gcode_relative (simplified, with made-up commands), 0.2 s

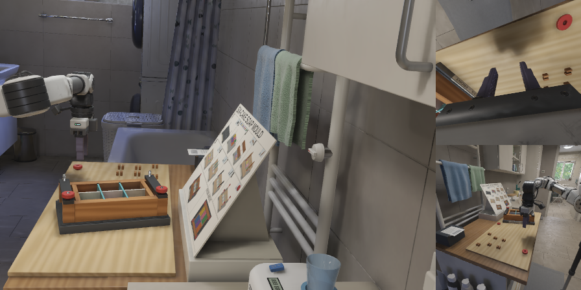R 554 96 111, 1 0 -100, 9 100 0, 45. Camera 760 -1424 552, 14 96 -25, 99 -13 7

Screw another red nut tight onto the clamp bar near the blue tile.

G91 G1 X-8.4 Y41.8 Z-8.5 A-0.3 B0.1 C15.9 S44.8
